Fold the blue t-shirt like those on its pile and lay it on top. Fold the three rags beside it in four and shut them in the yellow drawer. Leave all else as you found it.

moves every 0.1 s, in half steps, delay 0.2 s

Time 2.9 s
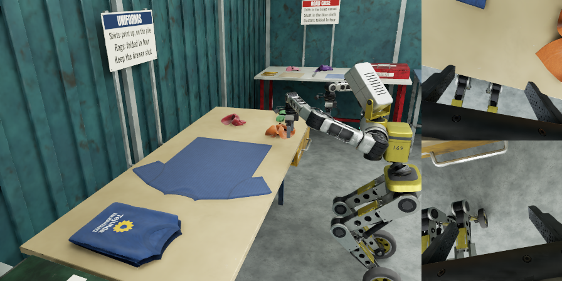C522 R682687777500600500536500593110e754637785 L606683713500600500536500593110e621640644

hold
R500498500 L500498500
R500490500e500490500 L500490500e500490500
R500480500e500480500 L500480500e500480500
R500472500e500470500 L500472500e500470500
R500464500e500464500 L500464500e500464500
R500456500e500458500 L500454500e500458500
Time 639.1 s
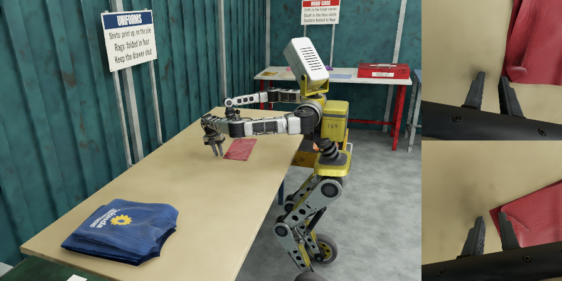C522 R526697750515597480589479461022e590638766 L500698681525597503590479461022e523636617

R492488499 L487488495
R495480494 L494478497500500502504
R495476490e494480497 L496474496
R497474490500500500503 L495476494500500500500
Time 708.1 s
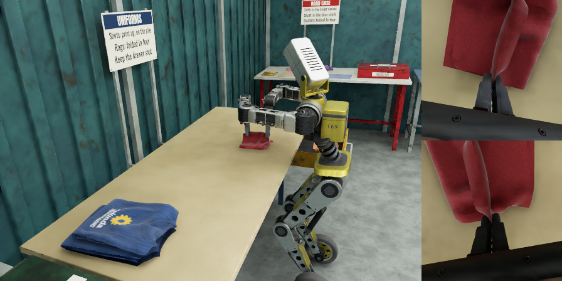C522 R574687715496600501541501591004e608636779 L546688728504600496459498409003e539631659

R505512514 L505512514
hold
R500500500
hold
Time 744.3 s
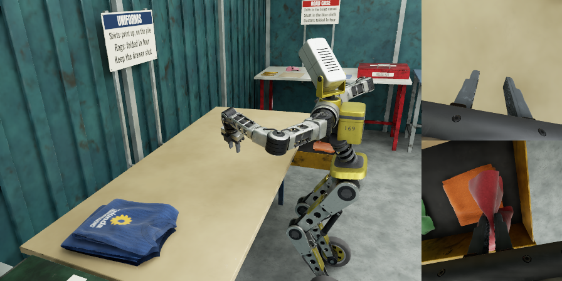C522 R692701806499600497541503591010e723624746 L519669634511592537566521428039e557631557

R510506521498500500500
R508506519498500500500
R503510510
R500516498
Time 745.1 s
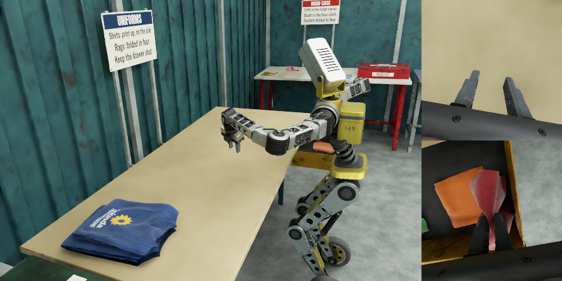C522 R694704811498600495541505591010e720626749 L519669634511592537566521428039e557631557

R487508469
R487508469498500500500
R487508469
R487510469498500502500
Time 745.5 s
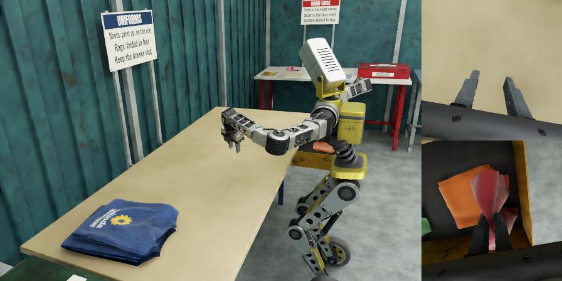C522 R691707805498600495541506591010e722625747 L519669634511592537566521428039e557631557

R487512469e509504487
R487514471e509506487
R487516473
R487516473
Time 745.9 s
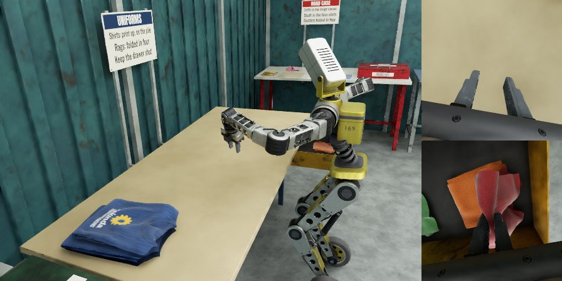C522 R689709799497600494541507591010e724625744 L519669634511592537566521428039e557631557

R487514473
R489516471
R489518475
R490518481
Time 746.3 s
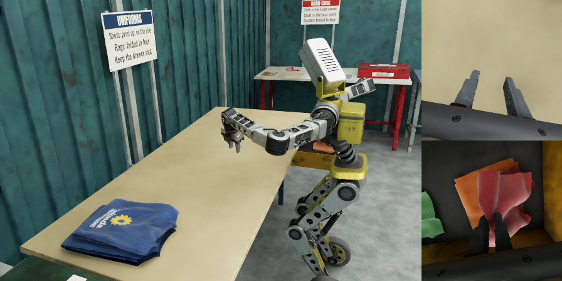C522 R686712793497600494541507591010e724625743 L519669634511592537566521428039e557631557

R492518483502500500500
R492520483
R492520483502500498500
R490518483502498498500
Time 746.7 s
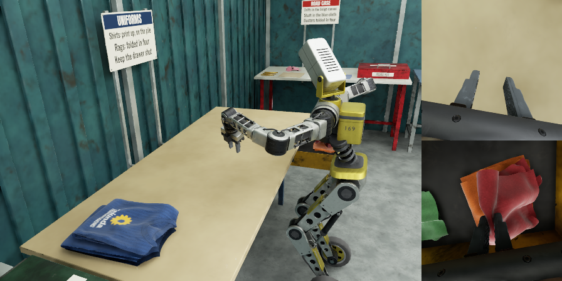C522 R684716788497600495541506591010e725625743 L519669634511592537566521428039e557631557

R492518483
R494520482504500500500
R494524484506502497500
R494526484508500497500e496510504
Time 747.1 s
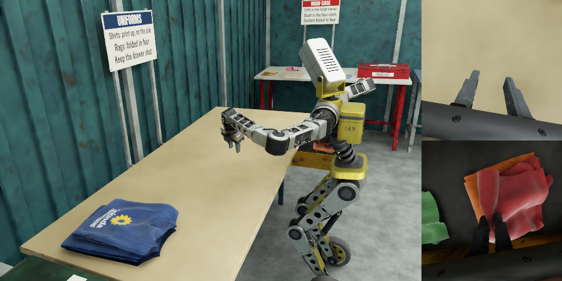C522 R682721785498600496540504591010e724625744 L519669634511592537566521428039e557631557

R492528485508500497500
R493528487508500497500
R493530487508500497500
R495528486508500497500
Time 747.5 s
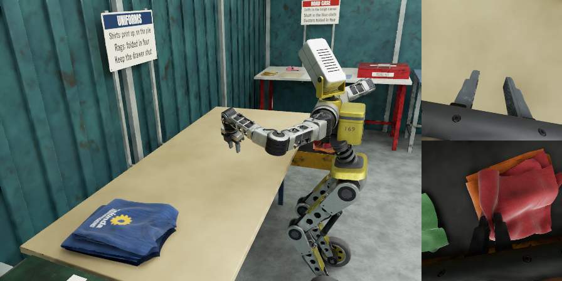C522 R681726781500600502541498591010e723626745 L519669634511592537566521428039e557631557

R497516492506500497500
hold
hold
hold
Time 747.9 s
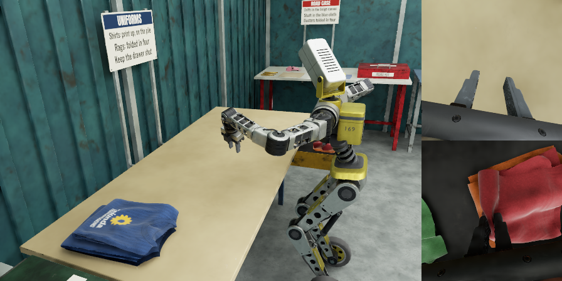C522 R680731779503600506541493591010e722627746 L519669634511592537566521428039e557631557

hold
R498506498504500498500
R498510498508500495500
R496512498508500495500
R496512498508500497500
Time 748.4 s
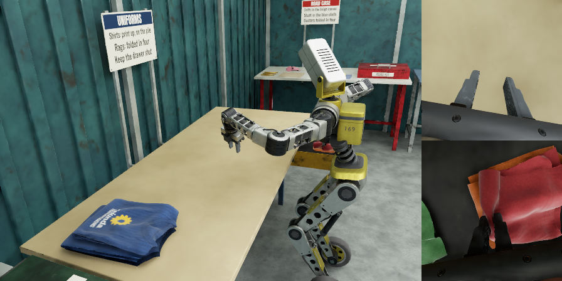C522 R679732779504600509540490591010e722628747 L519669634511592537566521428039e557631557

hold
hold
hold
hold
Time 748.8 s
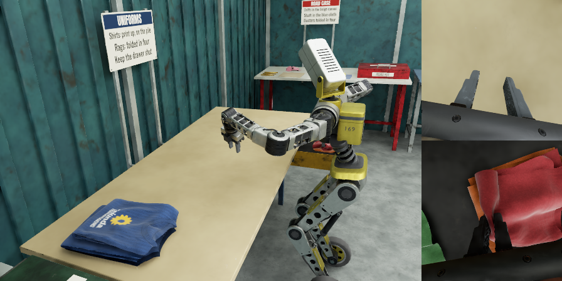C522 R679734779505599512540486590010e722629748 L519669634511592537566521428039e557631557

R497498494496498500512
R495498488492498503540
R490498481488500505500
R489498475486500505507e502500498
R489498475488500505500
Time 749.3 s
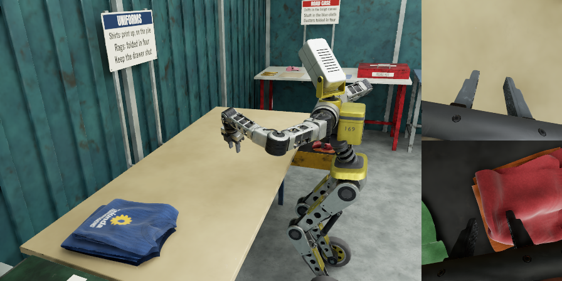C522 R678733776504600507540492591050e721628748 L519669634511592537566521428039e557631557

R492498479492500503500
R492498481496500502500
R492498483496500502500
R492496483
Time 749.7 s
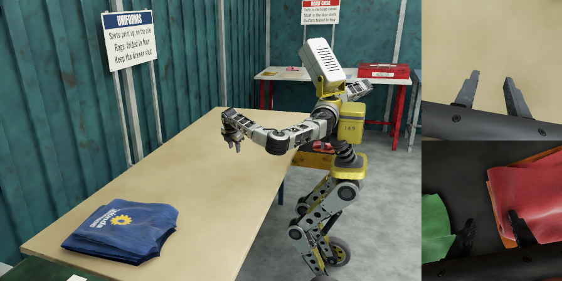C522 R676733772501600501540498592051e722628748 L519669634511592537566521428039e557631557

R492494483
R492494483
R494494482500500500503
R497488486
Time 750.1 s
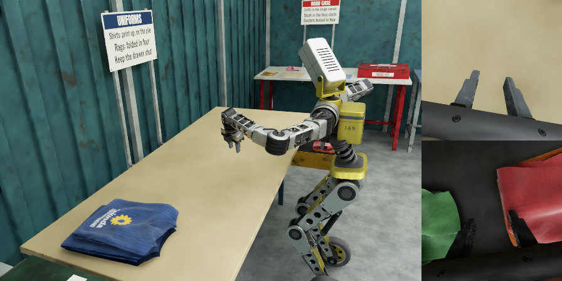C522 R674732768500600500540500592051e722627747 L519669634511592537566521428039e557631557

R499480494e509496485
R500476496e510492483
R500476496500500500504e509490485
R500478496e507492487
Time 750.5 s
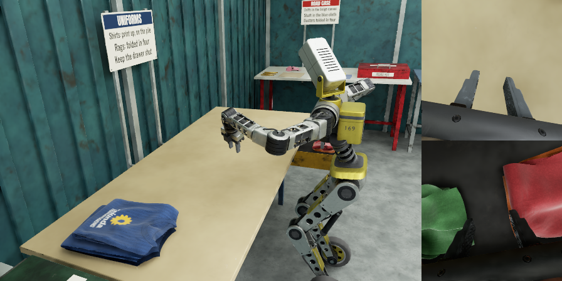C522 R674728766500600500540500592054e724626744 L519669634511592537566521428039e557631557

R500478498e507492487
R500476498
R502476496500500500506
R503474494
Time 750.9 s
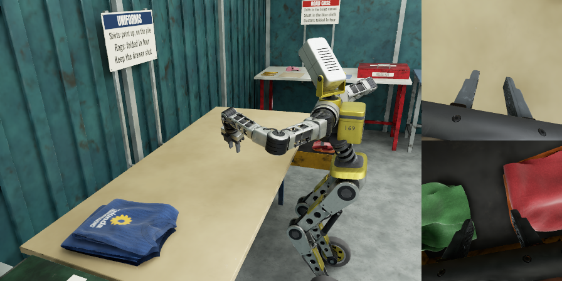C522 R673723765500600500540500592058e725624741 L519669634511592537566521428039e557631557

R505474493500500500504
R507474491
R507474493500500500504
R507472493e509488473
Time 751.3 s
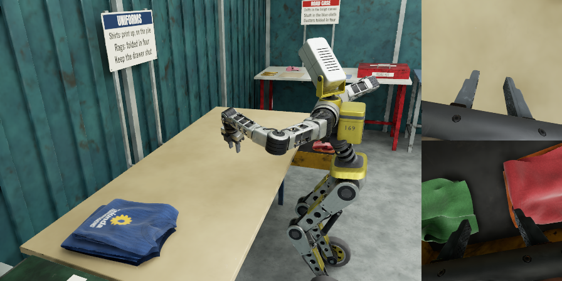C522 R675717764500600500540500592068e727620737 L519669634511592537566521428039e557631557

R507472491500500500504
R509472491e502474480
R507474491500500500504e497460488
R507474491
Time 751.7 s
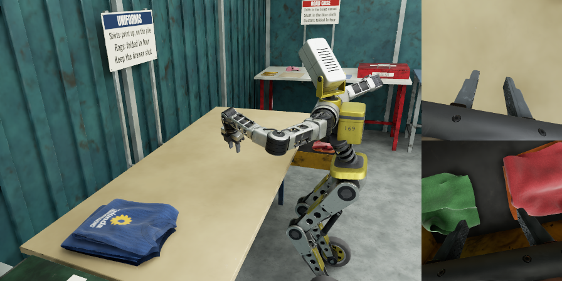C522 R676711762500600500540500592076e728616732 L519669634511592537566521428039e557631557

R507474493
R506484495
hold
hold
